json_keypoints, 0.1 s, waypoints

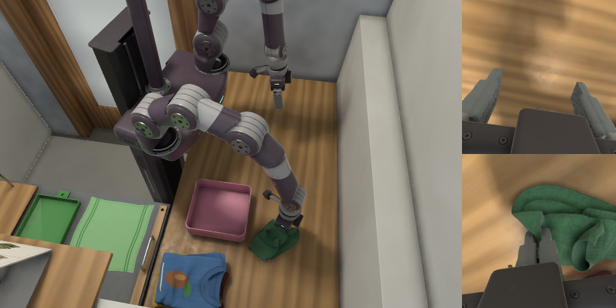R 507 -191 841, 1 0 -100, -12 -99 0, 7. L 323 236 1004, 18 3 -98, 24 -97 1, 92. Base. Camera 525 -672 1957, -23 51 -83, 91 40 -1
{"right": {"points": [506.0, -190.8, 960.6, 509.0, -177.6, 840.6, 505.7, -204.9, 840.7]}, "left": {"points": [301.8, 231.7, 1121.9, 336.4, 181.5, 1004.4, 310.1, 289.9, 1003.3]}, "base": [0.0, 0.0, 0.000]}

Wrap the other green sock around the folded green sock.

{"right": {"points": [498.8, -208.5, 985.1, 503.5, -196.5, 865.1, 497.0, -221.9, 865.1]}, "left": {"points": [301.4, 231.0, 1122.0, 336.8, 181.7, 1004.4, 310.3, 290.0, 1003.9]}, "base": [-0.1, 0.0, 0.000]}
